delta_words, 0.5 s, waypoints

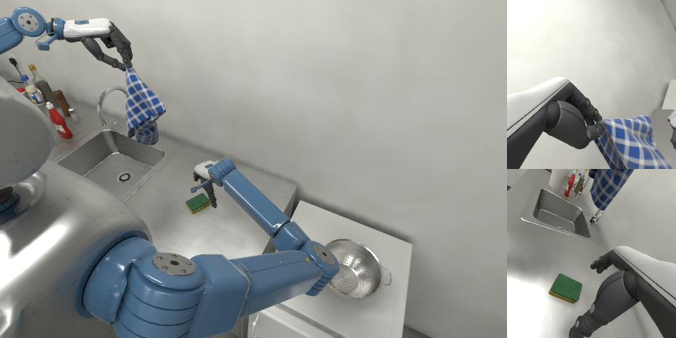R -176 965 795, -4 100 6, -51 -7 86, 136, tips 21 -16 175, 34 148 177, 9 149 178, -14 57 94, -30 56 85. L -437 476 975, 46 87 19, -79 50 -35, 1, tips 24 -46 177, 35 -69 178, 11 -67 177, -15 -61 80, -31 -60 72. Camera 1149, 2 72 69, 100 -3 0

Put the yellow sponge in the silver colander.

R left 40 up 12 away 4 ccw 9 tipright 1t500500500i500501500m499500500r500500501l501500500 L right 0 tipaway 0 close 1t500465488i494515493m496513492r500500500l501501500
